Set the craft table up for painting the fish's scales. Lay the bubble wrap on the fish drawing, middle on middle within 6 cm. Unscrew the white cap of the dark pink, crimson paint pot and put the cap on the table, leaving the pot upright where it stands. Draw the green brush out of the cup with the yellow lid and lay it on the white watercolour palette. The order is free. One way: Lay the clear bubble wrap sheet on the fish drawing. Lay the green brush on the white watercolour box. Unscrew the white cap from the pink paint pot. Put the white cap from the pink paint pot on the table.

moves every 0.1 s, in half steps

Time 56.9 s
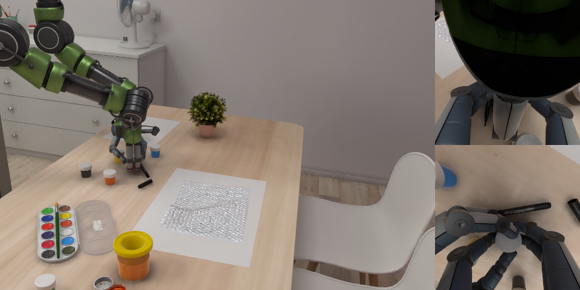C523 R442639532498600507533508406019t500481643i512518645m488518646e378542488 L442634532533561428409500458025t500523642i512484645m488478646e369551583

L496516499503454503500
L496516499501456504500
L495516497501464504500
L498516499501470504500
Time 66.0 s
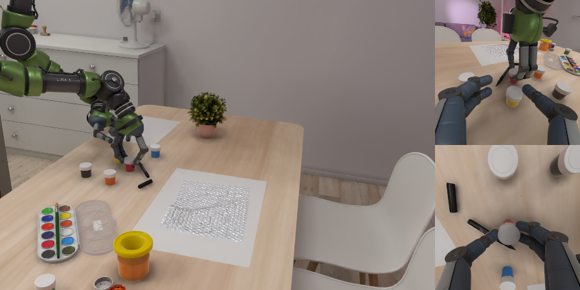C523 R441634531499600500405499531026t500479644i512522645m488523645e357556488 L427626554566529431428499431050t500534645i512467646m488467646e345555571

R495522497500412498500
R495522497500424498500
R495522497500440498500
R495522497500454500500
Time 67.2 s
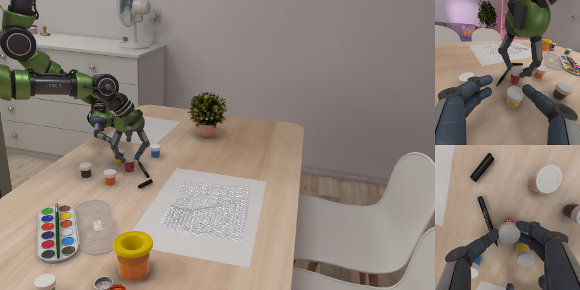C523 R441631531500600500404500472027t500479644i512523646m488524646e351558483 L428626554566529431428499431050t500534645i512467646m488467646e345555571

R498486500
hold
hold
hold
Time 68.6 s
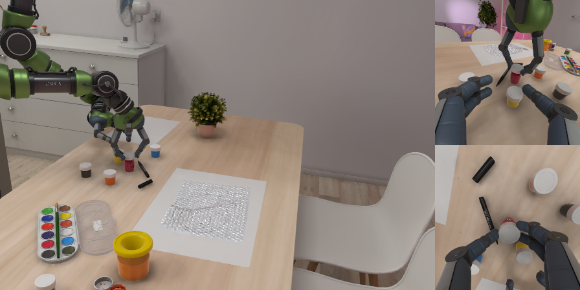C523 R441629530500600500404500472027t500479644i512522646m488524646e351558482 L428626554566529431428499431050t500534645i512467646m488467646e345555571

R532474504500504500500
R562474509500512500500
R583486512500522500500
R596496515500526500500
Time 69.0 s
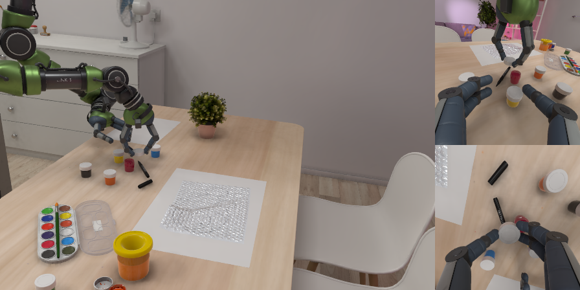C523 R450626532500600500402500478027t500479644i512522646m488524646e359556486 L427626554566529431428499431050t500534645i512467646m488467646e345555571

R600504514500528500500
R592516512500526498500
R577532510500522498500
R547550507500514498500
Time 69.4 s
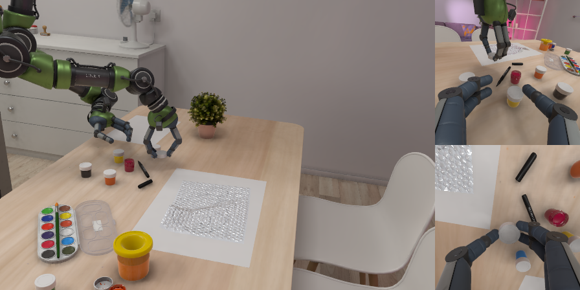C523 R467629534500600500400500494027t500479644i512522646m488524646e376549495 L428626554566529431428499431050t500534645i512467646m488467646e345555571

R521562503
R504558499
R498544499
R498522499
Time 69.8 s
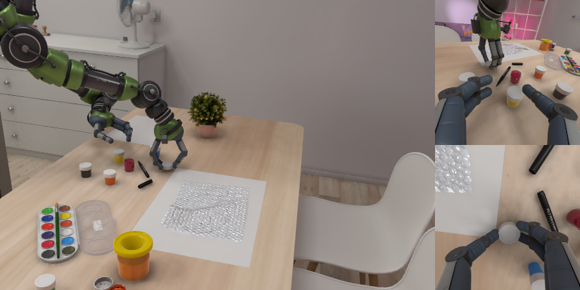C523 R470639535500600500400500497027t500479644i512522646m488524646e384544499 L428626554566529431428499431050t500534645i512467646m488467646e345555571

R498510499
hold
hold
hold
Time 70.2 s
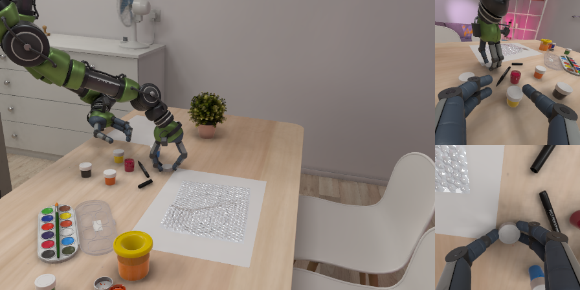C523 R470640535500600500400500497027t500479644i512522646m488524646e385544499 L427626554566529431428499431050t500534645i512467646m488467646e345555571

Rt500515495i500487496m500486496
Rt500499500i500499500m500499500
Rt500499500i500501500m500501500
Rt500498500i500503500m500503500
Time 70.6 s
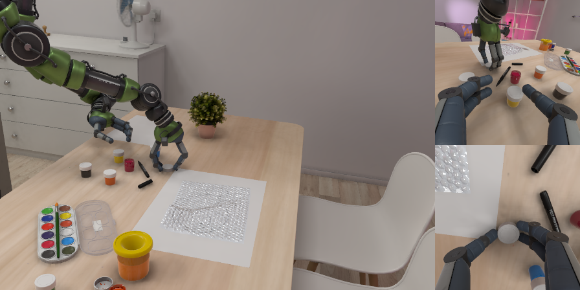C523 R471640535500600500400500497031t500476644i512523646m488524646e385544499 L428626554566529431428499431050t500534645i512467646m488467646e345555571

Rt500498500i500504500m500504500
Rt500494500i500508500m500507500
Rt500492501i500509501m500508501
Rt500491501i500509501m500508501
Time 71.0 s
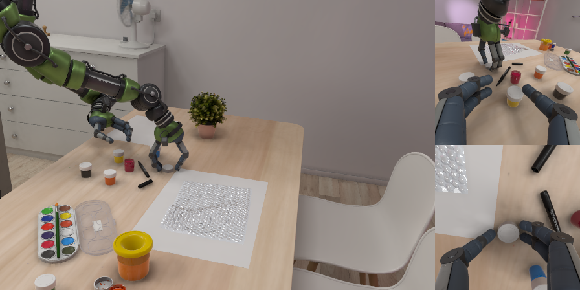C523 R471640535500600500400500497042t500470645i512529646m488529646e385544499 L428626554566529431428499431050t500534645i512467646m488467646e345555571

Rt500493501i500507501m500507501
Rt500494501i500506501m500506501
hold
hold
Rt500499501
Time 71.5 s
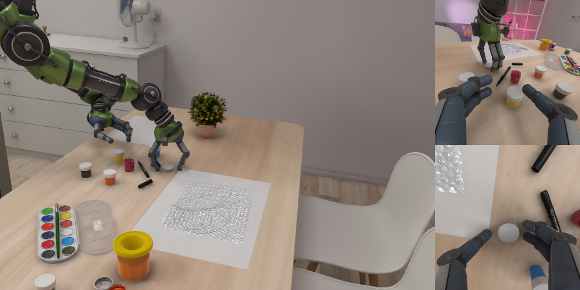C523 R471640535500600500400500497052t500464646i512534647m488534647e385544499 L427626554566529431428499431050t500534645i512467646m488467646e345555571

Rt500501500
Ri500501500m500502500
Rt500502500m500501501
R496494499
R496476499t500502500i500499501m500500501
R496454499t500502500i500498500m500499500
R498430499i500497500m500497499
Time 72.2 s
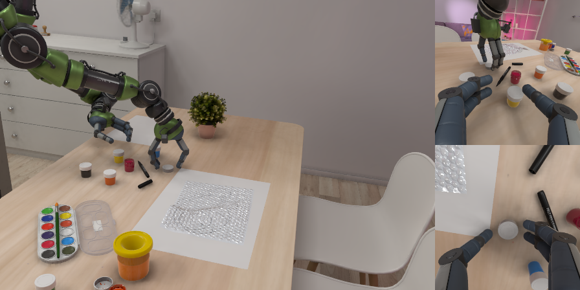C523 R471636535500600500400500497050t500466646i512534647m488535648e382546498 L428626554566529431428499431050t500534645i512467646m488467646e345555571

R496420499
R498412499
R498418499m500499500
R498434499
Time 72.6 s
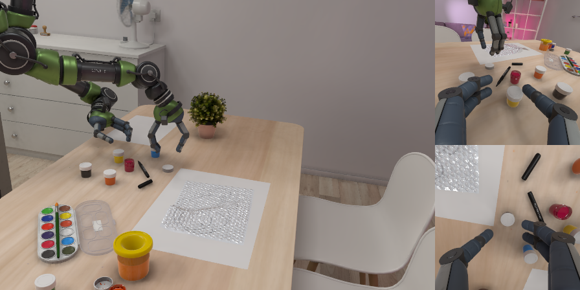C523 R470622534500600500400500497047t500467646i512532647m488532647e377549495 L427626554566529431428499431050t500534645i512467646m488467646e345555571

R498456500
hold
hold
hold
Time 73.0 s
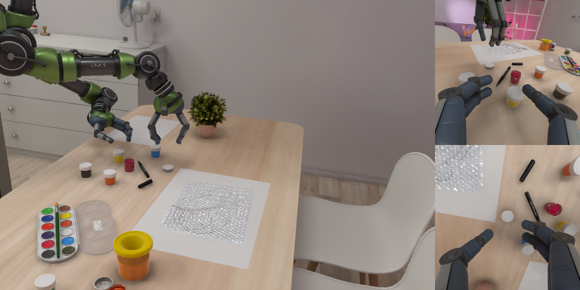C523 R470616535500600500400500497047t500467646i512532647m488532647e376549495 L428626554566529431428499431050t500534645i512467646m488467646e345555571

hold
hold
hold
hold
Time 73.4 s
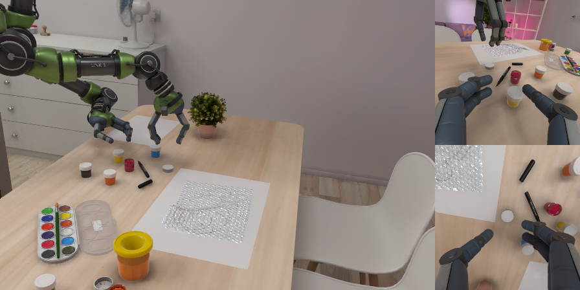C523 R470616535500600500400500497047t500467646i512532647m488532647e376549495 L428626554566529431428499431050t500534645i512467646m488467646e345555571

hold
hold
hold
hold
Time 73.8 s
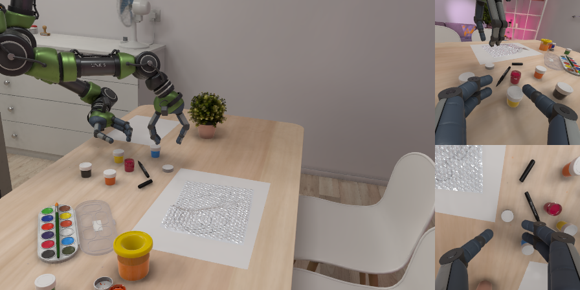C523 R470616535500600500400500497047t500467646i512532647m488532647e376549495 L428626554566529431428499431050t500534645i512467646m488467646e345555571

done
